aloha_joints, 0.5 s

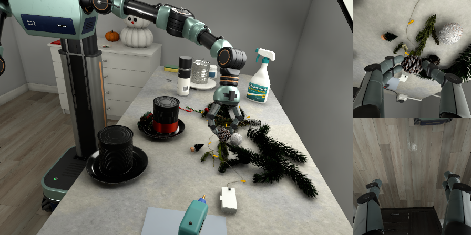R joints 25 0 82 0 -107 -90, 544 -237 -7, 0 0 -100, 0 100 0, 126, tips 0 -75 146, 12 74 147, -12 74 147. L joints -7 80 54 98 -61 -112, 412 764 96, 36 2 -93, -30 95 -9, 39, tips 0 29 146, 12 -25 147, -12 -28 146. Torso joints 692. Camera 1108 673 505, -87 -9 -48, -13 99 7
[-0.119, 1.394, 0.950, 1.718, -1.066, -1.953, 0.31, 0.000, 0.029, 0.146, 0.012, -0.025, 0.147, -0.012, -0.028, 0.146, 0.435, 0.002, 1.436, 0.001, -1.871, -1.570, 1.00, 0.000, -0.075, 0.146, 0.012, 0.074, 0.147, -0.012, 0.074, 0.147, 0.692]

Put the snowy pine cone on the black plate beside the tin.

[-0.004, 1.308, 1.187, 1.593, -1.238, -2.233, 0.19, 0.000, 0.023, 0.145, 0.012, -0.021, 0.146, -0.012, -0.023, 0.145, 0.435, 0.002, 1.436, 0.001, -1.871, -1.570, 1.00, 0.000, -0.075, 0.146, 0.012, 0.074, 0.147, -0.012, 0.074, 0.147, 0.692]
